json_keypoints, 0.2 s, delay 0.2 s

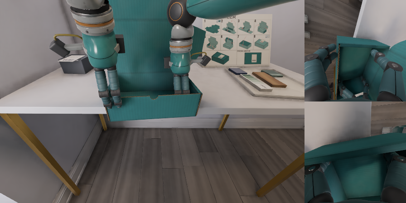R 552 -91 22, 1 -8 -100, -100 4 -1, 117, tips 0 -64 145, 12 61 147, -12 79 143. L 484 105 90, 33 8 -94, 92 22 34, 84, tips 0 48 147, 12 -53 146, -12 -53 147. Base. Head 0 34. Camera 196 0 240, 83 0 -56, 0 -100 0
{"right": {"points": [551.6, -80.8, 141.2, 620.5, -93.8, 22.3, 484.1, -87.8, 20.9], "thumb": [0.0, -63.6, 145.5], "index": [11.5, 61.1, 146.5], "middle": [-11.5, 79.0, 142.9]}, "left": {"points": [444.7, 95.3, 202.6, 532.1, 116.0, 107.5, 436.8, 93.6, 72.0], "thumb": [0.0, 47.9, 147.0], "index": [11.5, -53.4, 146.3], "middle": [-11.5, -53.2, 146.9]}, "base": [0.0, 0.0, 0.000], "head": [-0.001, 0.599]}

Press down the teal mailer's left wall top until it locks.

{"right": {"points": [563.1, -90.2, 146.1, 627.0, -102.4, 26.9, 500.0, -97.9, 26.1], "thumb": [0.0, -62.4, 145.7], "index": [11.5, 60.3, 146.2], "middle": [-11.5, 61.8, 146.7]}, "left": {"points": [465.3, 83.6, 201.1, 556.6, 103.7, 107.9, 455.7, 82.2, 69.4], "thumb": [0.0, 53.6, 145.9], "index": [11.5, -53.3, 146.3], "middle": [-11.5, -53.0, 146.9]}, "head": [0.000, 0.599]}
